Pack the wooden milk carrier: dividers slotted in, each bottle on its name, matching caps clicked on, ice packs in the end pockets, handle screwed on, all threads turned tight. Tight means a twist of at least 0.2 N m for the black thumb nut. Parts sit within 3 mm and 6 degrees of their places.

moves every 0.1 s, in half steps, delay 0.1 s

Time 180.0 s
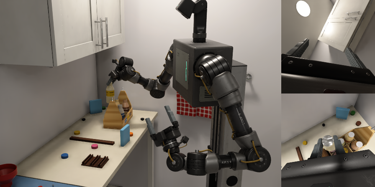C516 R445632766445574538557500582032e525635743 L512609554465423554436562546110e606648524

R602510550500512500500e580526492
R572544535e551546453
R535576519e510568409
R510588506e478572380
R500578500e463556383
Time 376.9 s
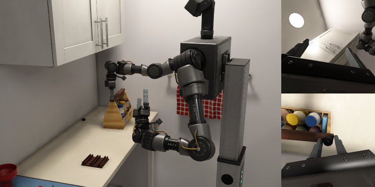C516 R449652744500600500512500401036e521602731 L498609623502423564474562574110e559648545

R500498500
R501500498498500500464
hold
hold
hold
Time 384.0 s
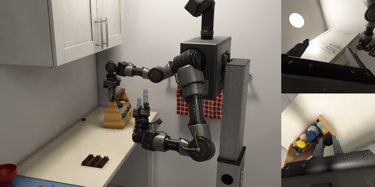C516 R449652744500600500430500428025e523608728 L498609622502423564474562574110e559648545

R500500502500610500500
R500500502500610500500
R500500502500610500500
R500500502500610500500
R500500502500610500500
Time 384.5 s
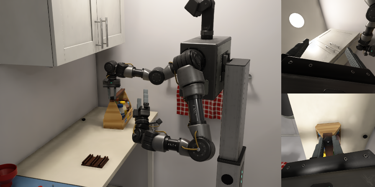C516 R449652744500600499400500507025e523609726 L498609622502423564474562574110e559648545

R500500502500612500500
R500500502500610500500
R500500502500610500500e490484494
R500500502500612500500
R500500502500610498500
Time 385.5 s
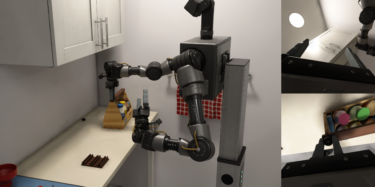C516 R449652744500600500525500597025e518600722 L498609623502423564474562574110e559648545

hold
R500498502500498500511
hold
hold
hold
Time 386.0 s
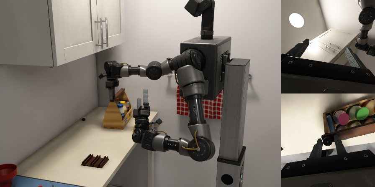C516 R449652744500600500526500597036e518600722 L498609623503423564474562574110e559648545

R500502498500494500500
R500502498500462500500
R501500498500422500500
R502498501500394500500
R500500502500388500500
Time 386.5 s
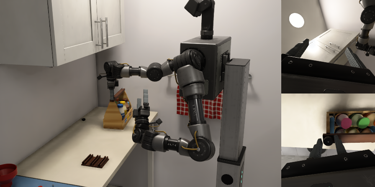C516 R449652744500600500491500600036e519602723 L498609623502423564474562574110e559648545

R500500502500390500500
R500500498500390500500
R500500500500388500500
R500500500500390500500
R500500502498390500500
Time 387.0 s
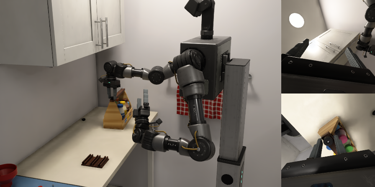C516 R449652744500600501413499549036e523608725 L498609623502423564474562574110e559648545

R500500500498390500500
R500500500500390500500
R500500500500390500500
R500500500500388500500
R500498500498390500500
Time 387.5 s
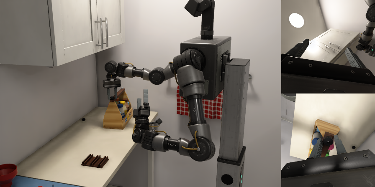C516 R449652744500600500410500457036e524610727 L498609623502423564474562574110e559648545

R502498500500390500500e494484512
R500498500500390500500
R500500500500390500500
R500500500500394498500
R502500500500428498500
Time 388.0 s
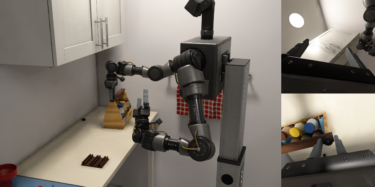C516 R449652744500600500474500403036e522605729 L498609623502423564474562574110e559648545

R500500500500468500500
hold
R500500502500500500464
hold
hold
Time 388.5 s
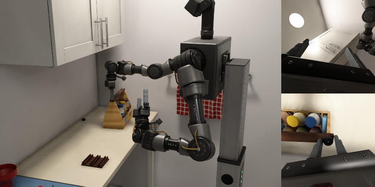C516 R449652744500600500506500400029e522603731 L498609623502423564474562574110e559648545

R502500500
R502500500500506500500
R502500500500540500500
R500500500500582500500
R500500500500608500500
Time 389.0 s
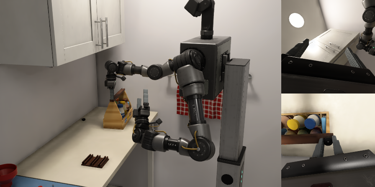C516 R449652744500600500489500401025e522604730 L498609623502423564474562574110e559648545

R500500500500614500500
R500500500500616500500
R500500500500614500500
R500500500500614500500
R500500500500614500500
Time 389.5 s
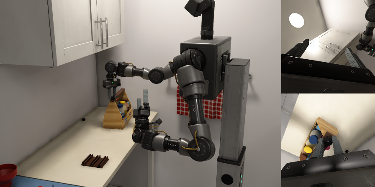C516 R449652744500600500416500445025e523609727 L498609623502423564474562574110e559648545

R500500500500614500500
R500500500500614500500
R500500500500614500500
R500500500500616500500
R500500500502616500500
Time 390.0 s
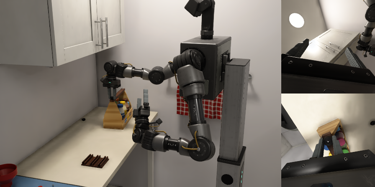C516 R449652744500600499412500548025e523608726 L498609623502423564474562574110e559648545

R500500500502616500500e492488494
R500500502502616500500
R502498501500614500500
R500498502500616500500
R500498500500612500500
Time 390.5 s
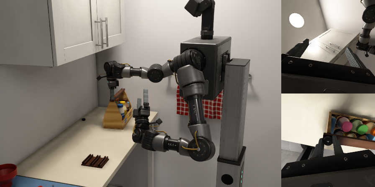C516 R449652744500600500492500600026e520604724 L498609623502423564474562574110e559648545

R500498500502576500500
R500498500500536500500
hold
hold
R500498500500500500500
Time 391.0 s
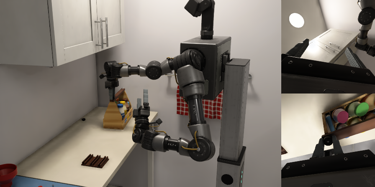C516 R449652744500600500535500594025e518599721 L498609623502423564474562574110e559648545

hold
hold
R500498500500500500511
hold
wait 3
R502502501
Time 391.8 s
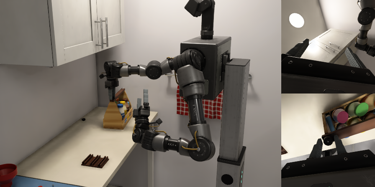C516 R449652744500600500535500594036e518599721 L498609623503423564474562574110e559648545

R502502501500486500500
R500500500500456500500
R500500500500432500500
R502500500500422500500
R502500501500434500500
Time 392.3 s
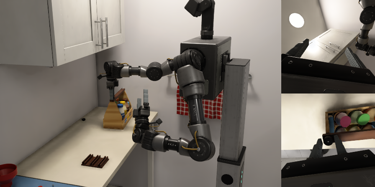C516 R449652744500600500510500599036e519601722 L498609623502423564474562574110e559648545

R500500500500462500500
hold
hold
R500500500500502500464
hold
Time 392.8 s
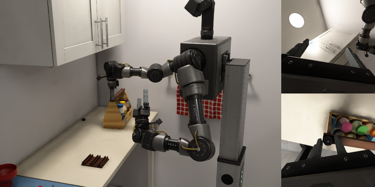C516 R449652744500600501480499598036e520604724 L498609623502423564474562574110e559648545

hold
hold
hold
hold
R500498500500518500500
R500498500500558500500
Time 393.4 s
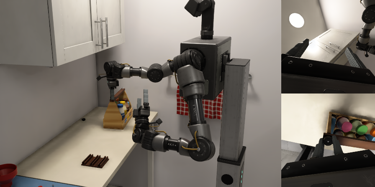C516 R449652744500600501481499598025e520604723 L498609623502423564474562574110e559648545

R500498500500576500500e490480492
R500498500500552500500
hold
hold
hold
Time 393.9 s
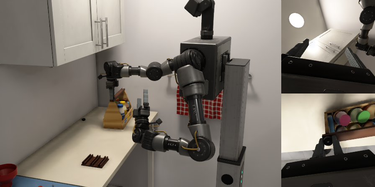C516 R449652744500600500517500598024e519601722 L498609623502423564474562574110e559648545

hold
hold
hold
hold
R502498500500502500516
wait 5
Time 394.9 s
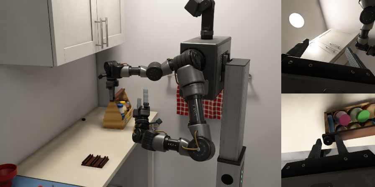C516 R449652744500600500518500598040e519601722 L498609623503423564474562574110e559648545

hold
hold
hold
R500488500
R501478504
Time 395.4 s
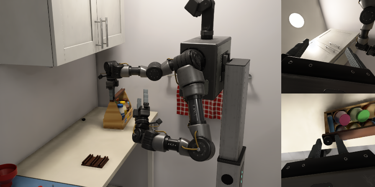C516 R449652744500600500519500598040e519601722 L498609623502423564474562574110e559648545

R505464521
R511462540500500500520
R513474548
R512494542
R506502525
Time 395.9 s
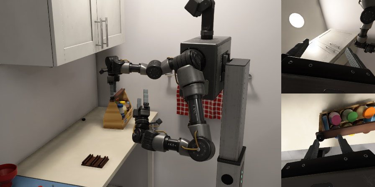C516 R451645751500600501518499598060e519599727 L498609623503423564474562574110e559648545

R502500510
hold
hold
hold
hold
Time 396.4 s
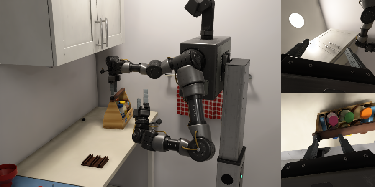C516 R451645753500600501518499598060e520599729 L498609623502423564474562574110e559648545

hold
hold
hold
hold
hold
B502500505
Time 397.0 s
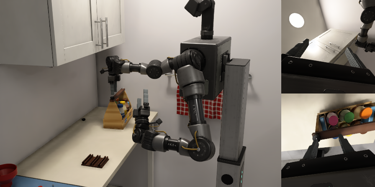C516 R451645753500600501518499598060e519599729 L498609623502423564474562574110e559648545

B505500515
B509500526
R495502497 B513500535
L497502497 B516501544
R495500497 B519501553
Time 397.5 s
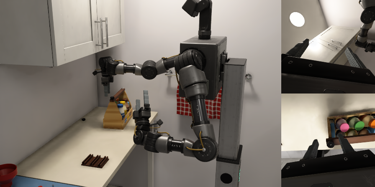C516 R441645744500600500511500599060e510599725 L497609617498423564469562572110e563648544

L500500498 B522501560
B525501567
R500502498 B526501573
B528502579
R499500496 B529502581
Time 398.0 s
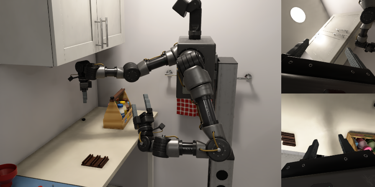C516 R410645710500600500488500599060e482599707 L494609600483423562453562563110e575648543

B529502581
B528502581
B528502581
B526502575
B525502573
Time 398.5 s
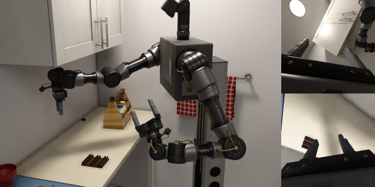C516 R381645653500600500457499590060e453599677 L496609575464423553435562545110e590648547

B523502566
B520501558
R501498504 B517501550
B514501542
B511501532
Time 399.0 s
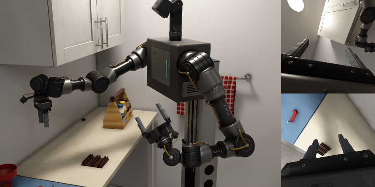C516 R373645611500600501439499579060e438599648 L502609559453423544427562530110e601648553

R501500504 B507501521
B503500511
R501500506 L499500504
R501498506
hold
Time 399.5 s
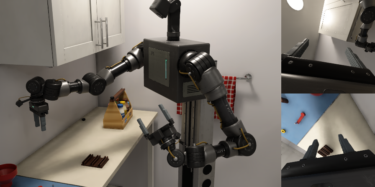C516 R373645602500600500435499576060e435599640 L504609556452423542426562526110e603648555

hold
L500500498
hold
hold
hold
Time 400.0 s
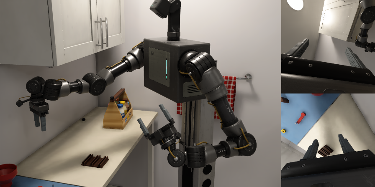C516 R373645601500600500435499576060e435599640 L504609556451423542426562526110e603648555

R499508515498502500500
R497518530499504502500
R491538558497508505500
R490550580496512507500
R488562599494516508500
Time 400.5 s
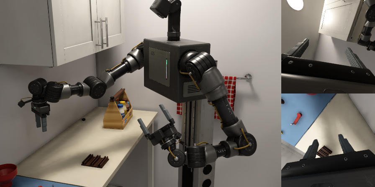C516 R372650609497600499438499578060e434605644 L504609556451423542426562526110e603648555

R489560603492516510500
R489560605494518510500
R491558605494520510500
R493554604494520510500
R494552608494520512500
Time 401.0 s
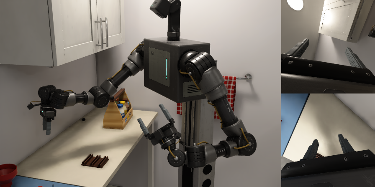C516 R369663632489599494449499586060e437625665 L504609557451423542426562526110e603648555

R496552614496522511500
R497548613496522511500
R499544613497522513500
R501542613497522513500
R504540614497522513500
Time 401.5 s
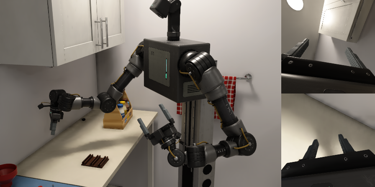C516 R368675660478597493466499594060e445638680 L504609557451423542426562526110e603648555

R506536616497522513500
R508532615499522513500
R511530617498524511500
R513530618500524510500e534520496
R513526618501524512500e529516493
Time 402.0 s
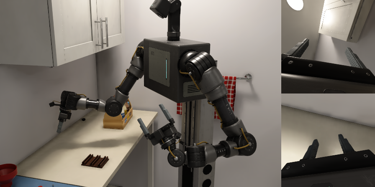C516 R370685692466594495487500599060e455645683 L504609557451423542426562526110e603648555

R515522618501524512500
R517518619501522512500
R519516619500522510500
R522514620502522510500
R521512616502522510500
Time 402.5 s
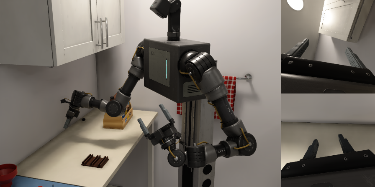C516 R375690722457590503506500600060e459648681 L504609556451423542426562526110e603648555

R524512620502522510500
R526508619502522508500
R525506617502520508500e479490532
R526504621502520508500e478490540
R527504619502518508500
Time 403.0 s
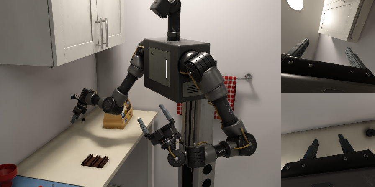C516 R381692752452587513524499597060e455645685 L504609556451423542426562526110e603648555

R529500616501518506500
R532502612501516506500
R526500597501514504500
R522502579501512504500
R514502552
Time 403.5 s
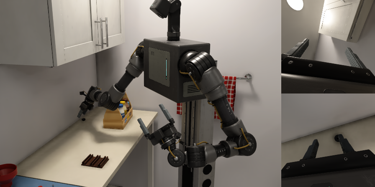C516 R388693779450584520537500593060e449641698 L504609557451423542426562526110e603648555

R510504533502504501500
hold
R503500503
hold
hold
hold
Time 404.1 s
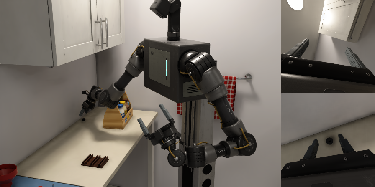C516 R390693785450584522540500592060e448640703 L504609556451423542426562526110e603648555

hold
hold
R500502500
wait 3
R500512498498500500500
R500524498
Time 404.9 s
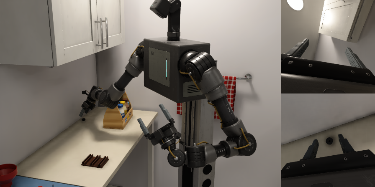C516 R390694785450584522540500592060e448640703 L504609557451423542426562526110e603648555

R500534498
R500534500
R500532500
R500526500500500500460
R500518500500500500460
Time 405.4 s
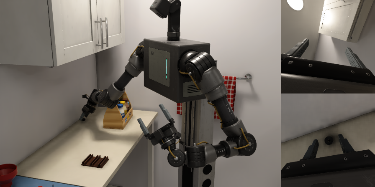C516 R390702785450584521540501592060e447640704 L504609557451423542426562526110e603648555

R500512500500500500460
hold
R500502500500500500460
R502498500500500500469
Re506504501
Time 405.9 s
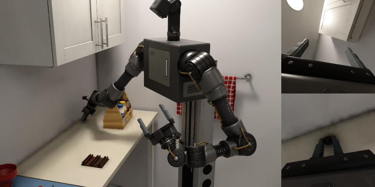C516 R390704785450584521540501592025e447639705 L504609557451423542426562526110e603648555

R500500500
hold
hold
hold
R500490500
R499478496
